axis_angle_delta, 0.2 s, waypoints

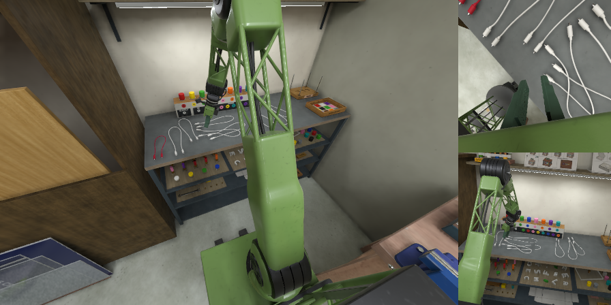R 774 54 118, 3 29 -96, 90 -42 -10, 24. Base. Camera 17 169 647, 67 -23 -71, -32 -95 0

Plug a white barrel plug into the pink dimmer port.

position: 3.6 2.2 -3.9; rotation: 0.34 -0.25 0.91 25.7; gripper: 2.3
base: 0.0 0.0 0.0
